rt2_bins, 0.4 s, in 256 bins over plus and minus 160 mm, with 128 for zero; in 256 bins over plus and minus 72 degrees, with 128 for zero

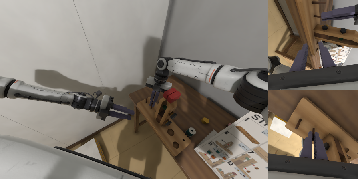R 490 -4 79, -27 6 -96, -23 -97 0, 6. L 371 103 102, 19 -88 -44, 35 -36 87, 33. Base. Head 15 47. Camera 147 21 562, 66 18 -73, 26 -97 0

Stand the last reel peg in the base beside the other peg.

0 128 129 123 128 128 128 254 128 128 128 128 128 128 189 128 128 128 128 128
